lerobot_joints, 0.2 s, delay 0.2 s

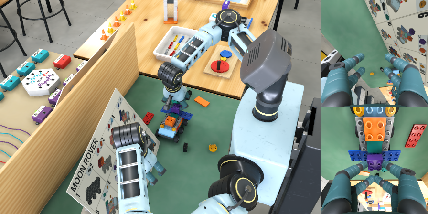R joints 109 47 -110 122 -87 97 -107, 390 -216 1000, -1 -34 -94, 100 -1 0, 25, tips 18 -19 130, 19 22 131, -19 4 126, -19 -6 127. L joints 123 70 -104 131 -59 86 41, 332 184 1095, -8 -25 -97, 95 -32 1, 43, tips 19 30 131, 19 -29 131, -19 -30 131, -19 30 131. Torso joints 717. Base. Camera 39 718 1973, 29 -64 -71, -92 -39 -3
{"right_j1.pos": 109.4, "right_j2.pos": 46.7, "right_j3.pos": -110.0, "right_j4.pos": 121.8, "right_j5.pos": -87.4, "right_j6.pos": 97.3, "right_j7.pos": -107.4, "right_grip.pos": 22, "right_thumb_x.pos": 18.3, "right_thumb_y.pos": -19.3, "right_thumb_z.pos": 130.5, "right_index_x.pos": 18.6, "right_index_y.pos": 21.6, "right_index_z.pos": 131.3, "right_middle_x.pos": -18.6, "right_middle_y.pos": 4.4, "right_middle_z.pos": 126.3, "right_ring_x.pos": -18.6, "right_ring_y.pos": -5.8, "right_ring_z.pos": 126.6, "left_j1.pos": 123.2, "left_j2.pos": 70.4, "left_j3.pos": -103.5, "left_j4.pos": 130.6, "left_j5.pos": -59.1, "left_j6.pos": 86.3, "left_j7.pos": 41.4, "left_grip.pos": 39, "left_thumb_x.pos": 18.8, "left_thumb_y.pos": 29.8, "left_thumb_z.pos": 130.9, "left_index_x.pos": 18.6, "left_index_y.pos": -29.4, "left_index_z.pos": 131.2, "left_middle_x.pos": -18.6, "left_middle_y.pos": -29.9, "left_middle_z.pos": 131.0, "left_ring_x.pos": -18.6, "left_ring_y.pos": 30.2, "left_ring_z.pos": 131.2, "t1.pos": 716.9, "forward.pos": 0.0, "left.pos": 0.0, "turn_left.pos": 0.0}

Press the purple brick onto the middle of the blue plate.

{"right_j1.pos": 109.3, "right_j2.pos": 47.3, "right_j3.pos": -110.7, "right_j4.pos": 123.8, "right_j5.pos": -89.8, "right_j6.pos": 96.5, "right_j7.pos": -105.5, "right_grip.pos": 9, "right_thumb_x.pos": 18.3, "right_thumb_y.pos": 4.8, "right_thumb_z.pos": 120.4, "right_index_x.pos": 18.6, "right_index_y.pos": -17.3, "right_index_z.pos": 109.3, "right_middle_x.pos": -18.6, "right_middle_y.pos": -16.0, "right_middle_z.pos": 113.4, "right_ring_x.pos": -18.6, "right_ring_y.pos": 15.0, "right_ring_z.pos": 113.7, "left_j1.pos": 123.2, "left_j2.pos": 70.4, "left_j3.pos": -103.5, "left_j4.pos": 130.6, "left_j5.pos": -59.1, "left_j6.pos": 86.3, "left_j7.pos": 41.4, "left_grip.pos": 39, "left_thumb_x.pos": 18.8, "left_thumb_y.pos": 30.0, "left_thumb_z.pos": 130.9, "left_index_x.pos": 18.6, "left_index_y.pos": -29.2, "left_index_z.pos": 131.1, "left_middle_x.pos": -18.6, "left_middle_y.pos": -29.3, "left_middle_z.pos": 131.1, "left_ring_x.pos": -18.6, "left_ring_y.pos": 30.5, "left_ring_z.pos": 131.3, "t1.pos": 716.9, "forward.pos": 0.0, "left.pos": 0.0, "turn_left.pos": 0.0}
